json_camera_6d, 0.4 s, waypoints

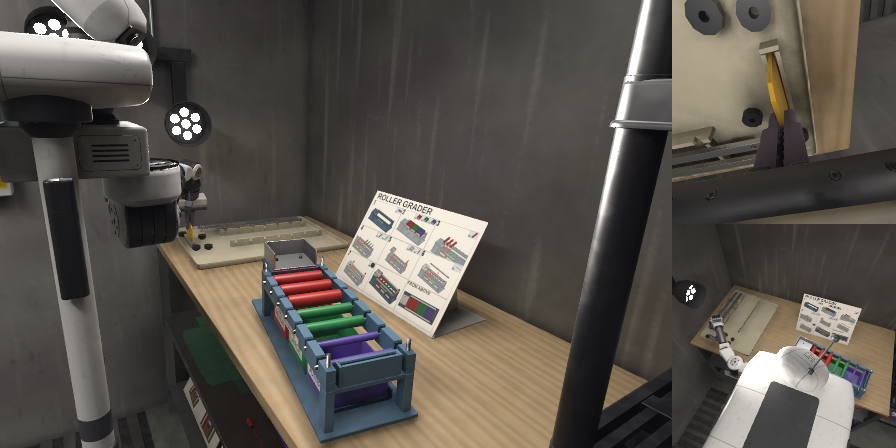R -539 5 1576, -17 85 50, -87 10 -48, 3. Base. Camera 516, 4 -96 -27
{"arm": {"position": [-0.539, 0.005, 1.576], "rotation": [0.461, 0.519, -0.720, -0.870, 0.105, -0.481], "gripper": 0.003}, "base": [0.000, 0.000, 0.000]}

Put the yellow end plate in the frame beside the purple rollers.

{"arm": {"position": [-0.529, -0.051, 1.548], "rotation": [0.464, 0.520, -0.717, -0.868, 0.106, -0.485], "gripper": 0.000}, "base": [0.000, 0.000, 0.000]}
